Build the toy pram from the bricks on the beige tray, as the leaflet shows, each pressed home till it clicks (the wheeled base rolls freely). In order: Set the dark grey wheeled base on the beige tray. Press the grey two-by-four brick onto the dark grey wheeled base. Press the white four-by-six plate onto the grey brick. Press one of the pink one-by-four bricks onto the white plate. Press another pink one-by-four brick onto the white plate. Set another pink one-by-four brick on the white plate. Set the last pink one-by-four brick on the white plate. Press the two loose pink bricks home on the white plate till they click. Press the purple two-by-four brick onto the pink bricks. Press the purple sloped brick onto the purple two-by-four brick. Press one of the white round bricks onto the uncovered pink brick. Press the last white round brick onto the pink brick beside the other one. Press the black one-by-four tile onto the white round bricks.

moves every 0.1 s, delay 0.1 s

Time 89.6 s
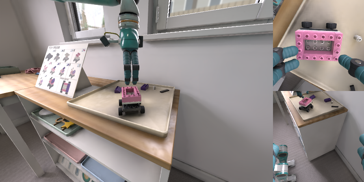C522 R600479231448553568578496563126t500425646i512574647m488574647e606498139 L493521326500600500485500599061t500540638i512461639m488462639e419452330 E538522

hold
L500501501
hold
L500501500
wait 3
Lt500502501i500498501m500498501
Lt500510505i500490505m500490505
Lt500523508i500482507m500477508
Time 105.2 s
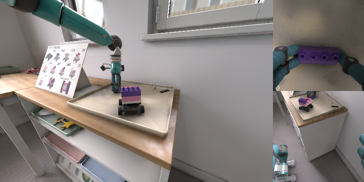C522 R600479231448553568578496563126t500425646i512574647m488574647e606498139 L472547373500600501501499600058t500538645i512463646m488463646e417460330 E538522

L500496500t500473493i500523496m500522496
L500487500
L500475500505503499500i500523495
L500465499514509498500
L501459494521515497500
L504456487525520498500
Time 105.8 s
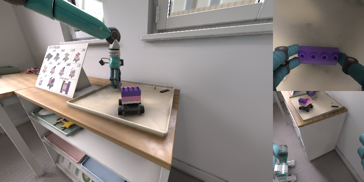C522 R600479231448553567578496563126t500425646i512574647m488574647e606498139 L472537373501599510507490599057t500538645i512463647m488463646e412456327 E538522

L508459477522525501500
L514464466514530505500
L518472458506532508500
L520480453501533510500
L521488450499534511500
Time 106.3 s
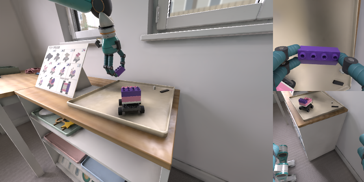C522 R600479231448553568578496563126t500425646i512574647m488574647e606498139 L477517359511592538552462577057t500538645i512463646m488463646e401447318 E538522

L522494449498534510500
L522497450494532510500e517498512
L521499452487529512500
L520502456482525513500
L518509461480520513500
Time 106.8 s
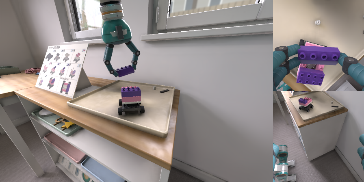C522 R600480231448553567578496563126t500425646i512574647m488574647e606498139 L489513332511597522592481534057t500538645i512463646m488463646e408446323 E538522

L514513471485513510500
L508517483492506505500
L503515493
L501508498
hold
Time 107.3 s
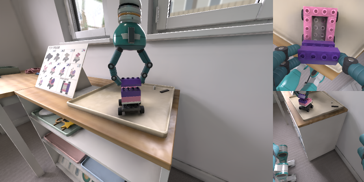C522 R600480231448553567578496563126t500425646i512574647m488574647e606498139 L494520319499600500599501515057t500538645i512463646m488463646e422451331 E538522

hold
hold
L499500501
L498500501
L499502501
L499503500
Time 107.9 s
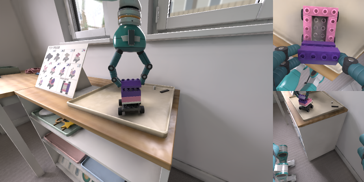C522 R600480231448553568578496563126t500425646i512574647m488574647e606498139 L494521319500600500599500516057t500538645i512463646m488463646e421451331 E538522

L500502500
hold
hold
L500501500
L500502500
L500504500
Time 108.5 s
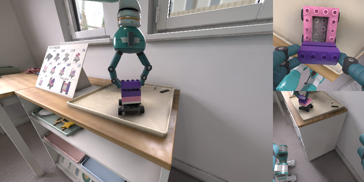C522 R600480231448553568578496563126t500425646i512574647m488574647e606498139 L494521319500600500599500516057t500538645i512463646m488463646e421451331 E538522

L500504500
L500504500
L500505500498500499500
L500508500496500499500
L500510501495500499500
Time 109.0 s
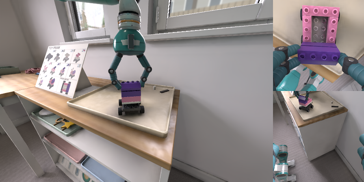C522 R600480231448553568578496563126t500425646i512574647m488574647e606498139 L494523319500600499599500515057t500538645i512463646m488463646e421452331 E538522

L500511501496500500500
L500512501
hold
L499512500
hold
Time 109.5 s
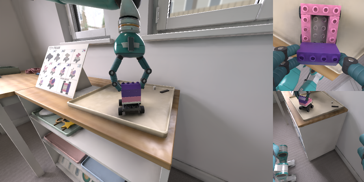C522 R600480231448553568578496563126t500425646i512574647m488574647e606498139 L494525319501600494599500516057t500537645i512463646m488463646e421453331 E538522

hold
hold
hold
L500502500t500480496i500517498m500517498
L500500500t500493499i500506500m500506500
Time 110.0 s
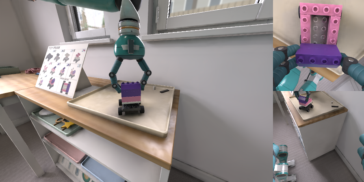C522 R600480231448553568578496563126t500425646i512574647m488574647e606498139 L494526319501600494599500516057t500537645i512463646m488463646e421453331 E538522

L500500500t500501500i500499500m500499500
L500500500t500502500i500498500m500498500
L500497500501500500500t500503500i500497500m500497500
L500492500502500500500t500503500i500496500m500496500
L500485500504500500500t500508500i500493500m500493500
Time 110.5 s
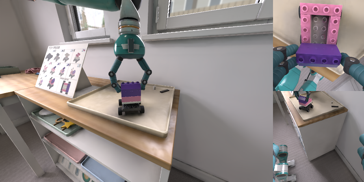C522 R600480231448553568578496563126t500425646i512574647m488574647e606498139 L494525319501600494599500515063t500540645i512460646m488460647e421453331 E538522

L500483499505500501500
L500488500t500504500
hold
hold
L500500500
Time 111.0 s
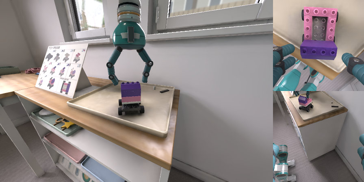C522 R600480231448553568578496563126t500425646i512574647m488574647e606498139 L494519319500600500599500515076t500547645i512454646m488454647e421451331 E538522

L500499500t500495500i500505500m500504500
L500493501t500487500i500512500m500512500e500493498
L499486505501499499500i500512500m500512500
L497484515504496497500t500488500i500512500m500512500
L494486527507491495500t500489500i500512500m500512500
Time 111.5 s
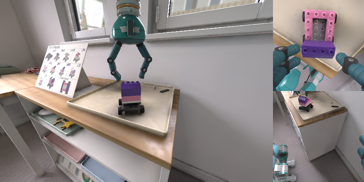C522 R600479231448553568578496563126t500425646i512574647m488574647e606498139 L494515321501600501599499517055t500536645i512464646m488464647e420448330 E538522

L492492540509482493500t500489500i500512500m500512500
L490500549509474493500t500489500i500512500m500512500
L490509551506470494500t500493499i500505499m500506499
L491518549501469496500t500498500i500502500m500503500
L492530541495469499500t500494499i500505499m500505499
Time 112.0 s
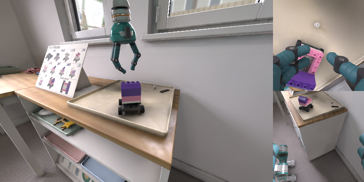C522 R600479231448553568578496563126t500425646i512574647m488574647e606498139 L490514344508598516583485554025t500521645i512479646m488479646e412447325 E538522

L495540530491472501500t500485495i500512497m500512496
L498541516489478503500t500499500i500501500m500502500
L499537506490486504500t500505502i500498501m500498501e518513511
L500529501494493502500t500508503m500495502
L500521500i500498501
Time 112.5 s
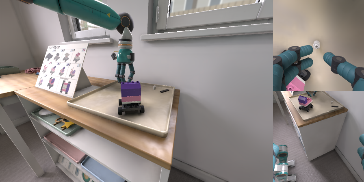C522 R600479231448553568578496563126t500425646i512574647m488574647e606498139 L487534355500600501555500584018t500518645i512482646m488483646e419455330 E538522

L500512499
hold
L500500500
hold
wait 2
L500506499
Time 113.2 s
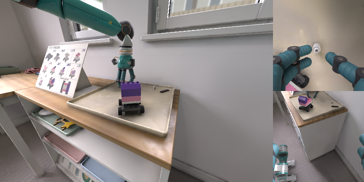C522 R600479231448553568578496563126t500425646i512574647m488574647e606498139 L487538355500600500554500584021t500520645i512481646m488481646e420457331 E538522

L500512499
L499514500
L500512500
L500511500500501500500
L500508500
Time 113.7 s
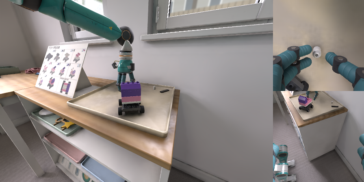C522 R600479231448553568578496563126t500425646i512574647m488574647e606498139 L487543355500600500554500584021t500520645i512481646m488481646e421459332 E538522

L500504500
hold
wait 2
Lt500495500i500504500m500504500
hold
Lt500495500i500505500m500504500
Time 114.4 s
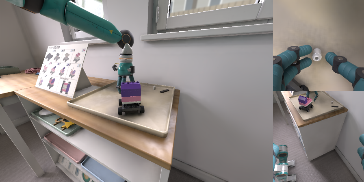C522 R600479231448553568578496563126t500425646i512574647m488574647e606498139 L487545355500600500555500584020t500519645i512482646m488482646e421460332 E538522

Lt500495500i500505500m500505500
Lt500495500i500505500
Lt500495500i500505500m500505500
Lt500501500i500502500m500501500
Lt500495498i500503499m500503499
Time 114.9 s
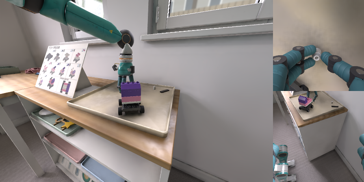C522 R600479231448553568578496563126t500425646i512574647m488574647e606498139 L487545355500600500555500584007t500512646i512488647m488488647e421460332 E538522

Lt500490495i500506497m500507497
Lt500486494i500509496m500509496
L500496500m500510496
L500489500i500509496m500510496
L500479500500496500500
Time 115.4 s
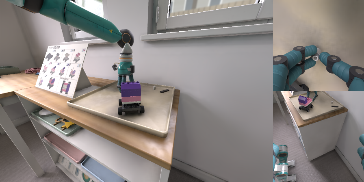C522 R600479231448553567578496563126t500425646i512574647m488574647e606498139 L487544355500600500555500584003t500510645i512490646m488489646e421460332 E538522

L500470500501490499500
L502464497502482499500
L505463491502474499500
L510466484501469499500
L515472477499467499500e506489500
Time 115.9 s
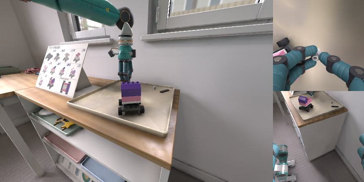C522 R600479231448553568578496563126t500425646i512574647m488574647e606498139 L489527352501600503527497596002t500509644i512490646m488489646e418454330 E538522

L518481472496471500500e513491503
L518490471494477501500
L514500477494485501500
L509508487497493500500
L503512495
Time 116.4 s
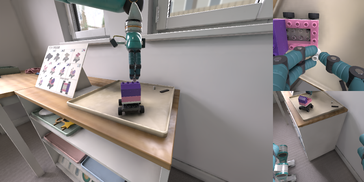C522 R600479231448553568578496563126t500425646i512574647m488574647e606498139 L497521339501600496485504599002t500509644i512490646m488489646e423451331 E538522

L501507498
hold
L500500500
hold
L500500501499500500500
L500500501498500500500
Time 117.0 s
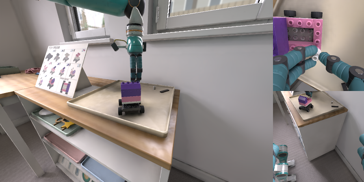C522 R600479231448553568578496563126t500425646i512574647m488574647e606498139 L497523338501600496485504599002t500509644i512490646m488489646e424452332 E538522

L499501501498500500500
L499502500
L500502500
hold
L500501500
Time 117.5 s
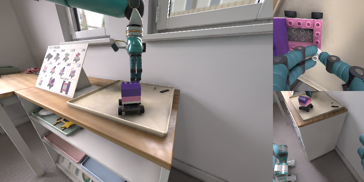C522 R600479231448553568578496563126t500425646i512574647m488574647e606498139 L497524338501600494485506599002t500509644i512490646m488489646e424453332 E538522

hold
hold
L500501500500500499500
L500502500
L500503499
L500503499501500500500
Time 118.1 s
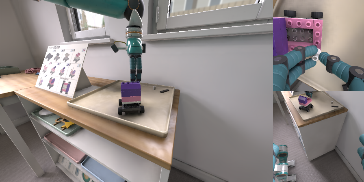C522 R600479231448553568578496563126t500425646i512574647m488574647e606498139 L497525338502600494485506599002t500509644i512490646m488489646e424453332 E538522

L500503500
L500502500
hold
hold
hold
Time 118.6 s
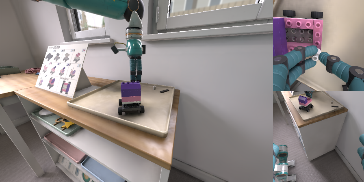C522 R600479231448553568578496563126t500425646i512574647m488574647e606498139 L497526338502600495485505599002t500509644i512490646m488489646e424453332 E538522

hold
L500503500
L500504500501500500500
L500504500502500500500
L500504499
